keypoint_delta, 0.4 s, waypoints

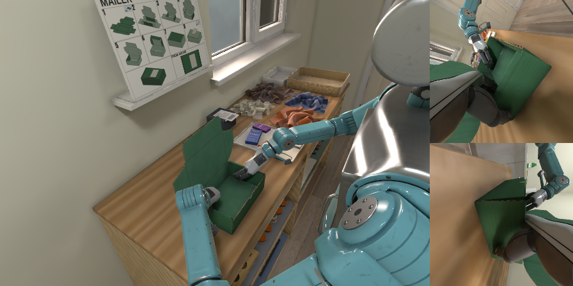R 60 660 714, -59 73 35, -58 -8 -81, 4, tips 16 40 123, 21 58 124, 5 60 124. L -70 645 531, -31 93 23, -57 1 -82, 27, tips 15 -26 124, 21 -70 125, 4 -68 125. Base. Camera 686, -3 58 82, 100 6 0

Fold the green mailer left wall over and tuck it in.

R505517500490492501496493508t502524488i500491496m499494497 L495509488513497533490494501t500492499i500509498m500504499 B500500500
